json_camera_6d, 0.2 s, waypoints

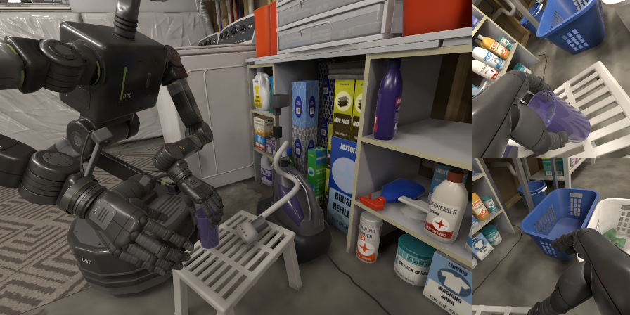R -116 136 429, 64 46 61, 57 25 -78, 96, tips 15 -12 123, 21 104 125, 4 106 126, -12 107 122, -28 103 103. L -96 189 706, 23 92 31, -76 -3 64, 57, tips 16 -13 124, 21 -84 125, 5 -86 126, -12 -81 122, -27 -82 109. Camera 802, -9 -93 -36
{"right": {"position": [-0.116, 0.136, 0.429], "rotation": [0.515, -0.851, 0.105, 0.571, 0.249, -0.782], "gripper": 0.096, "thumb": [0.015, -0.012, 0.123], "index": [0.021, 0.104, 0.125], "middle": [0.004, 0.106, 0.126], "ring": [-0.012, 0.107, 0.122], "little": [-0.028, 0.103, 0.103]}, "left": {"position": [-0.096, 0.189, 0.706], "rotation": [-0.602, 0.390, -0.697, -0.764, -0.027, 0.644], "gripper": 0.057, "thumb": [0.016, -0.013, 0.124], "index": [0.021, -0.084, 0.125], "middle": [0.005, -0.086, 0.126], "ring": [-0.012, -0.081, 0.122], "little": [-0.027, -0.082, 0.109]}}

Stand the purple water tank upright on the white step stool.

{"right": {"position": [-0.116, 0.136, 0.428], "rotation": [0.514, -0.852, 0.099, 0.572, 0.254, -0.780], "gripper": 0.096, "thumb": [0.015, -0.012, 0.123], "index": [0.021, 0.106, 0.125], "middle": [0.004, 0.106, 0.126], "ring": [-0.012, 0.107, 0.122], "little": [-0.028, 0.104, 0.102]}, "left": {"position": [-0.089, 0.211, 0.687], "rotation": [-0.574, 0.392, -0.719, -0.785, -0.014, 0.619], "gripper": 0.042, "thumb": [0.017, -0.043, 0.118], "index": [0.020, -0.066, 0.123], "middle": [0.006, -0.079, 0.124], "ring": [-0.012, -0.077, 0.121], "little": [-0.027, -0.082, 0.109]}}
